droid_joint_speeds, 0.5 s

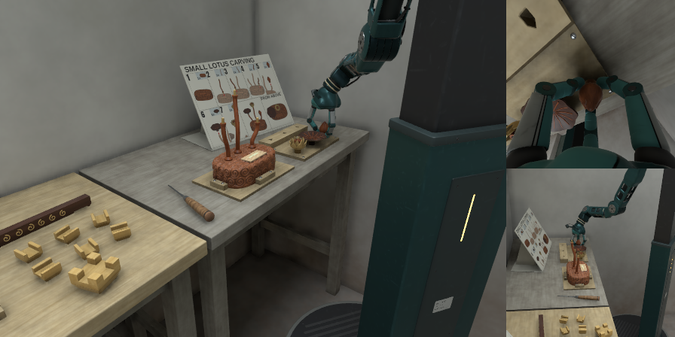R joints 18 18 58 41 -72 90, 483 -60 30, 0 0 -100, -49 -87 0, 23, tips 0 -20 152, 17 10 153, -17 10 152. Torso joints 834. Base. Camera -581 535 443, 87 -27 -42, -30 -95 -1

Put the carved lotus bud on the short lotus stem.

[0.00, 0.00, 0.00, 0.00, 0.00, 0.00, 0.98, 0.000, 0.011, -0.005, -0.016, -0.010, -0.008, 0.014, -0.010, -0.008, 0.000, 0.000, 0.000, 0.000]
